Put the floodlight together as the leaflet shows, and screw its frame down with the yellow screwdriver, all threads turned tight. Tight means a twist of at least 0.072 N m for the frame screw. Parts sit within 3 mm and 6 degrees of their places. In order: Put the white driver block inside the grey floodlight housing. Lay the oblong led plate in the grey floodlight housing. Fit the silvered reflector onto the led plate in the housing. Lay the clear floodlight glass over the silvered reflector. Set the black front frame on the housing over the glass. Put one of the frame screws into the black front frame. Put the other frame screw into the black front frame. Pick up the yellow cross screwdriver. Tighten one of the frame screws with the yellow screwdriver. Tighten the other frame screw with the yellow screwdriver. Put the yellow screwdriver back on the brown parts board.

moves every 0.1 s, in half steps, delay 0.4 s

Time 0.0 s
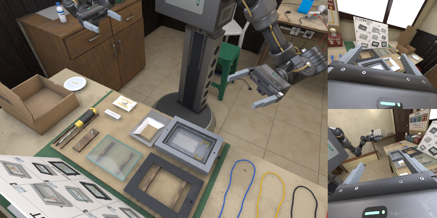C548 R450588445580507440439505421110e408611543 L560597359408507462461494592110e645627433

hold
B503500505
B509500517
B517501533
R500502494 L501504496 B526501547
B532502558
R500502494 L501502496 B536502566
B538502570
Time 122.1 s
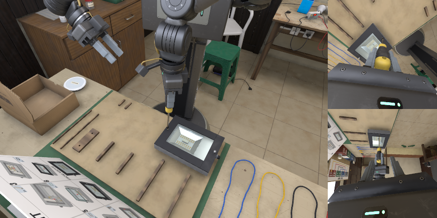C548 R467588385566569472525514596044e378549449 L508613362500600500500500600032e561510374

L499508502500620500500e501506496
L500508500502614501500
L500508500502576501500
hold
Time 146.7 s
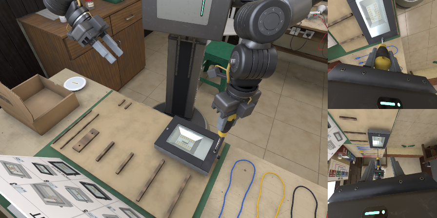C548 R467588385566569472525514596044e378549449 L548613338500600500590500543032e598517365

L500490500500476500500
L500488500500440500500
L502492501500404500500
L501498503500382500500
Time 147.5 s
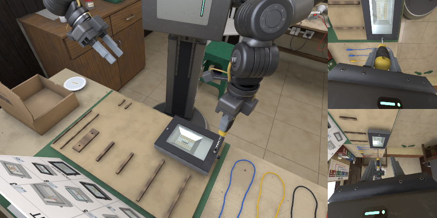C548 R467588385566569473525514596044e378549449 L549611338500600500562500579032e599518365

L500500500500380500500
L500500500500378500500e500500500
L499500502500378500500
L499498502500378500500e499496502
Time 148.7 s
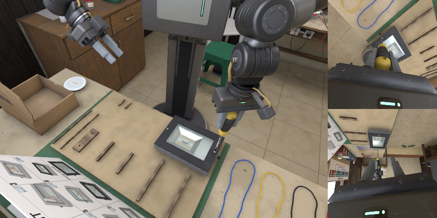C548 R467588385566569473525514596044e378549449 L548611338500600500403500475032e602524363

L500500500500378500500e500502500
L502500501500378500500e499498502
L500500500500384500500
L500508500500408500500
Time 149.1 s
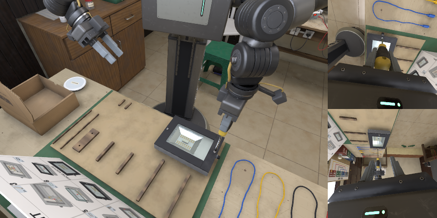C548 R467588385566569473525514596044e378549449 L548611338500600500453500412032e601523363

L500516500502446501500
L502514501500514500500e501502498
L502506501500574500500e497488503
L500508500500610500500
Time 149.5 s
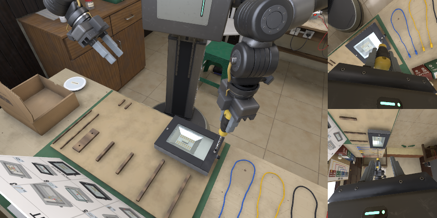C548 R467588385566569473525514596044e378549449 L548611338500600500531500405032e601524363

L500508500500620500500
L500508500500620500500
L500508500500620500500
L500508500500620500500
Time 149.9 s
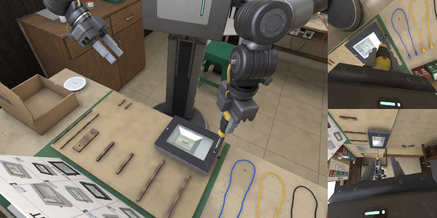C548 R467588385566569472525514596044e378549449 L548613338500600500515500401032e601524363

L500508500500620500500
L502508501500620500500
L502508501500620500500
L503508499500620500500
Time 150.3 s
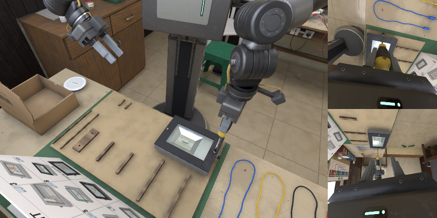C548 R467588385566569472525514596044e378549449 L548613338500600500440500420032e601522364

L501508498501620498500e499506497
L501508498501620498500e499510496
L501508498500620500500
L503508499500620500500e505506497
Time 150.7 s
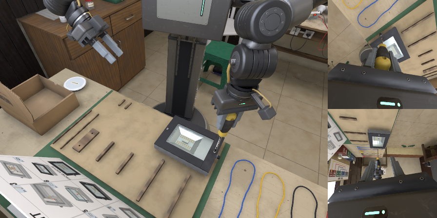C548 R467588385566569472525514596044e378549449 L548613338500600499401500488032e600519365

L502508501500620500500e503504499
L501508498500620500500e503504499
L501508498500620500500e501506498
L501508498500620500500e498502499
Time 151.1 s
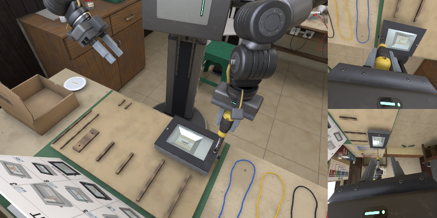C548 R467588385566569472525514596044e378549449 L548613338500600500422500563032e599519365

L501508498500620500500e500500500
L501508498500620500500e498500499
L500508500500622500500e504510495
L500508500500620500500
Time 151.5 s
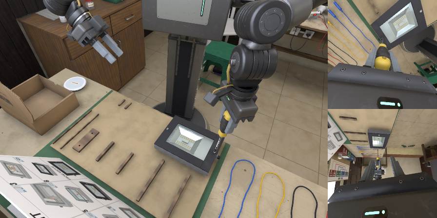C548 R467588385566569472525514596044e378549449 L548613338500600500491500600032e599520364

L501508498500612500500
L501508498502576501500
L500508500500536500500
hold
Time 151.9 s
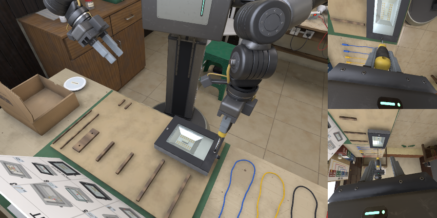C548 R467588385566569472525514596044e378549449 L548613338500600500565500576032e599519365

hold
hold
L501498498502492501500
L501490498502476501500
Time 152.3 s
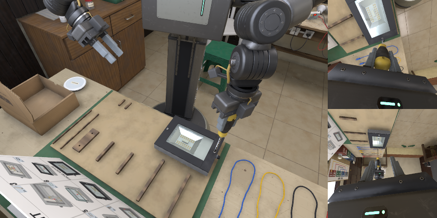C548 R467588385566569472525514596044e378549449 L548613338500600500591500542032e599518365

L500488500500440500500
L499492502500406500500
L501498503500386500500
L502500501500378500500
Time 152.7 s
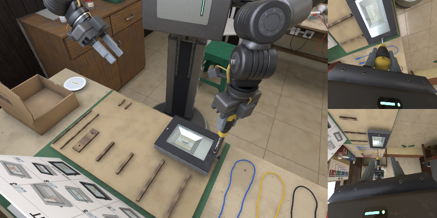C548 R467588385566569473525514596044e378549449 L548613338500600500589500546032e599518365

L501500498500378500500
L500500500500378500500e506514495
L500498500498378499500
L499500502500378500500e499496502
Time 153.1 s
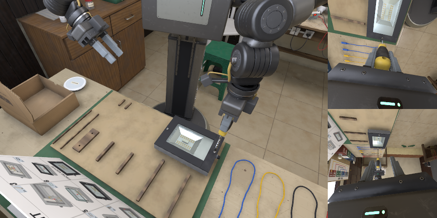C548 R467588385566569472525514596044e378549449 L548611338500600500545500589032e600520364

L499500502500380500500
L500498500500378500500e500500500
L500500500500378500500e500500500
L500500500500378500500
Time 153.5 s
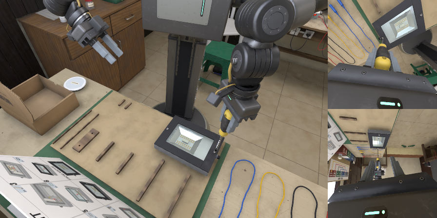C548 R467588385566570473525514596044e378549449 L549611338500600500464500593032e602524363

L499500502500378500500e499496502
L499500502500378500500e499494502
L499498502500378500500
L500498500500378500500e500500500
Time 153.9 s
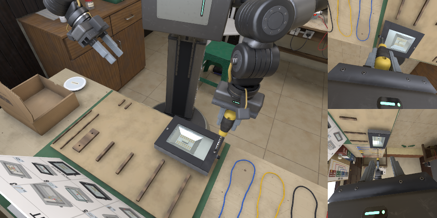C548 R467588385566570473525514596044e378549449 L549611338500600500407500536032e602524363

L500500500500378500500e499498502
L500500500500378500500
L499500502500378500500e497496501
L500498500500376500500
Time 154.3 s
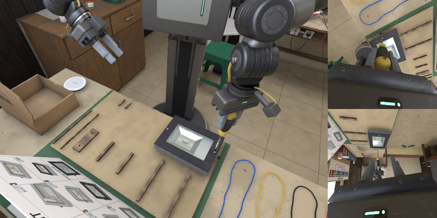C548 R467588385566569472525514596044e378549449 L548611338500600500410500456032e602524363

L500498500500378500500e501502498
L502502501500384500500e500498500
L500510500500408500500
L500514500500446500500
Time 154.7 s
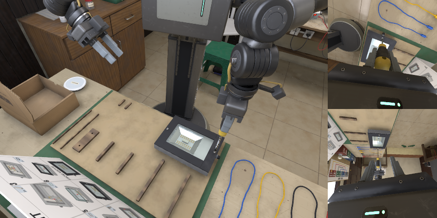C548 R467588385566570473525514596044e378549449 L548612338500600500473500404032e602524363

L500512500500514500500e498502499
L500506500500574500500
L500508500500610500500
L500508500500618500500
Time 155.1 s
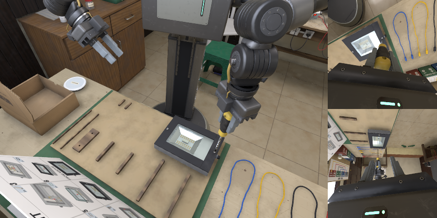C548 R467588385566570473525514596044e378549449 L548613338500600500541500409032e601524363

L502508501502620501500
L502508501502620501500
L502508501500622500500
L500508500500620500500
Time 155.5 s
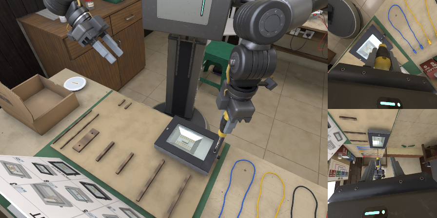C548 R467588385566569472525514596044e378549449 L548613338500600500495500400032e600523363

L500508500500620500500e497498501
L501508498502620501500e498502499
L501508498502622501500e503508497
L502508501500620500500e501504498
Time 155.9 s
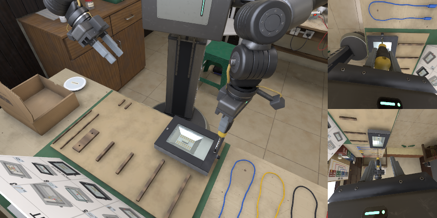C548 R467588385566569472525514596044e378549449 L548613338500600499425500434032e600520364

L502508501500620500500e503506497
L502508501500620500500e503508497
L501508498500620500500
L501508498500620500500e501506498
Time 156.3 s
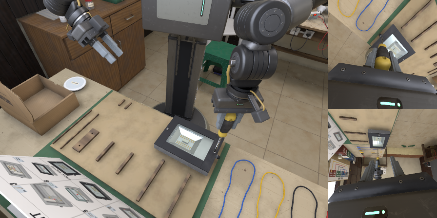C548 R467588385566569472525514596044e378549449 L548613338500600500400500508032e599519364

L501508498500620500500e501504498
L501508498500620500500
L501508498500620500500e501504498
L501508498500620500500e501504498
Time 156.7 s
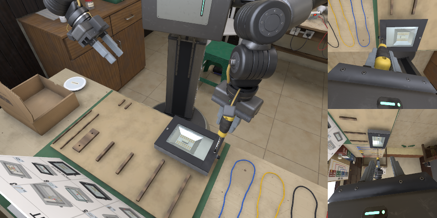C548 R467588385566569472525514596044e378549449 L548613338500600500436500577032e600520364

L501508498500620500500e500502500
L501508498500620500500e497498501
L500508500500620500500
L500508500500612500500
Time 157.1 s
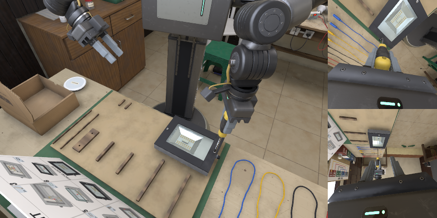C548 R467588385566569472525514596044e378549449 L548613338500600500511500599032e599519365

L500508500500576500500
hold
hold
hold
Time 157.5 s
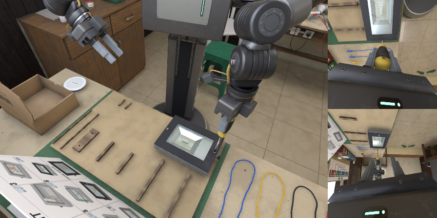C548 R467588385566569472525514596044e378549449 L548613338500600500579500562032e599518365

L501498498502492501500
L501490498502476501500
L500488500500440500500
L501492503500406500500
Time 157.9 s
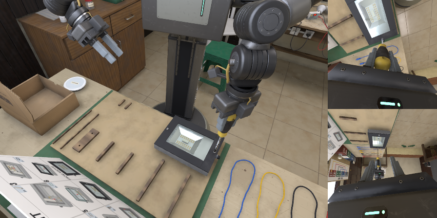C548 R467588385566569472525514596044e378549449 L548613338500600500591500542032e598517365

L501498503500386500500
L500500500500380500500e508516494
L501500498500378500500
L501500498500376500500
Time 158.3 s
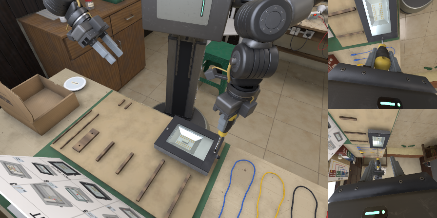C548 R467588384566570473525514596044e378549449 L548612338500600500576500565032e599517365

L500498500500378500500
L499500502500378500500
L499500502498378499500e503502499
L499500502500378500500e499494502
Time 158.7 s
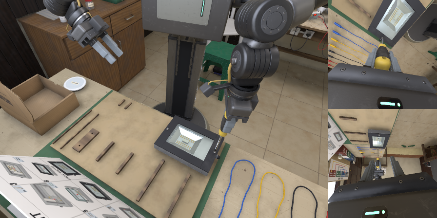C548 R467588385566570473525514596044e378549449 L549612338500600501504499600032e600521364

L500498500500378500500
L499498502500376500500e497496501
L502500501500378500500
L500500500500378500500e498500499
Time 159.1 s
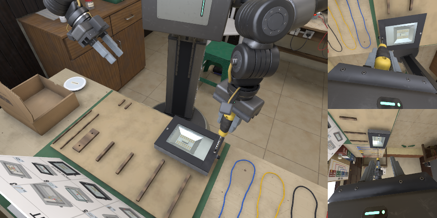C548 R467588385566570473525514596044e378549449 L549612338500600500429500571032e602524363

L500500500500378500500e497496501
L500498500500378500500
L499498502500378500500e500500500
L499500502500378500500e497496501
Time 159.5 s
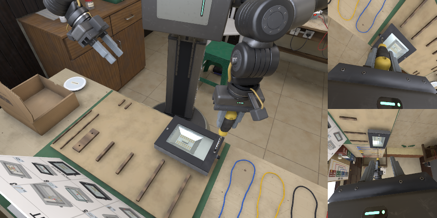C548 R467588385566569473525514596044e378549449 L549612338500600500400500495032e602523363

L500500500500378500500
L500500500500378500500e501504498
L500500500502378501500e500500500
L500500500500382500500
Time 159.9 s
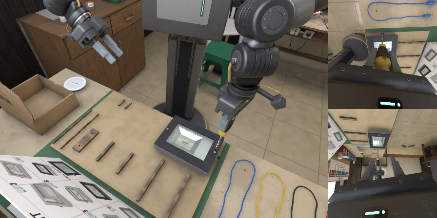C548 R467588385566569473525514596044e378549449 L548612338500600500436500423032e602524363

L500508500500408500500e501506498
L500516500500446500500
L500514500500516500500
L500506500500576500500
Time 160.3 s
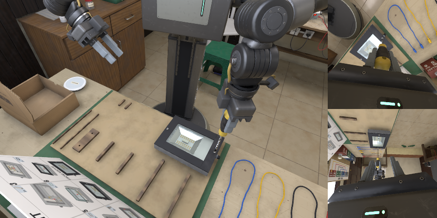C548 R467588385566570473525514596044e378549449 L548612338500600500513500401032e601524363

L500508500500612500500
L502508501500620500500
L502508501500622500500
L502508501500622500500
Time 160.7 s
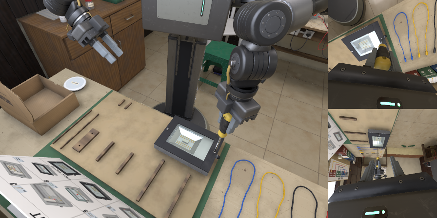C548 R467588385566569472525514596044e378549449 L548613338500600500532500405032e601525363

L500508500500622500500
L500508500500622500500e489482507
L500508500500622500500e491490503
L500508500500622500500e498500499
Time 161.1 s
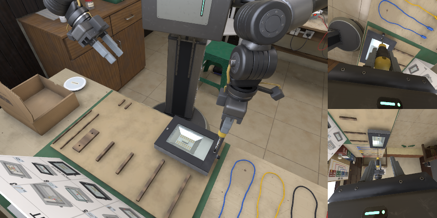C548 R467588385566569472525514596044e378549449 L548613338500600500455500411032e601523363

L500508500500622500500
L503508499502622501500e503508497
L503508499500622500500e503506499
L503508499500624500500e501504498
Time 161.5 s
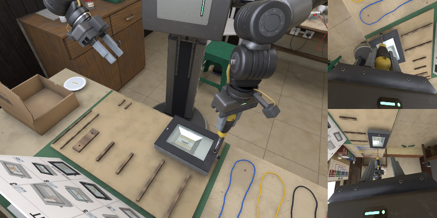C548 R467588385566569472525514596044e378549449 L548613338500600500404500471032e599519365

L502508501500622500500e501504498
L501508498500622500500e499504497
L501508498500622500500e501506498
L501508498500622500500e501506498
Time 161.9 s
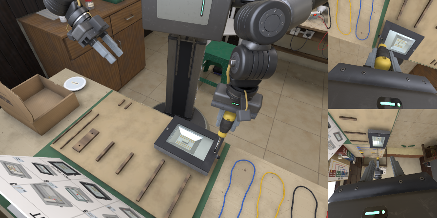C548 R467588385566569472525514596044e378549449 L548613338500600500413500550032e599520364

L500508500500622500500e501504498
L501508498500618500500
L501508498500604500500e503506497
L501508498500588500500e506514495
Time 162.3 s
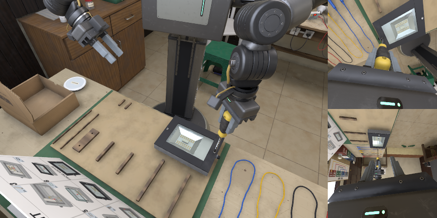C548 R467588385566569472525514596044e378549449 L548613338500600500477500597032e599519364

L501508498500578500500
L501508498502574501500
L500508500500574500500
L500508500500572500500
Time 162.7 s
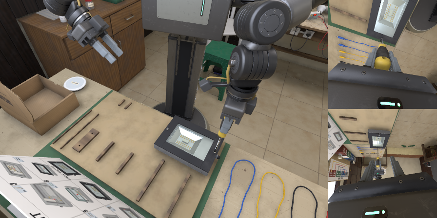C548 R467588385566569472525514596044e378549449 L548613338500600500548500588032e599519365

L500508500500550500500
hold
hold
hold
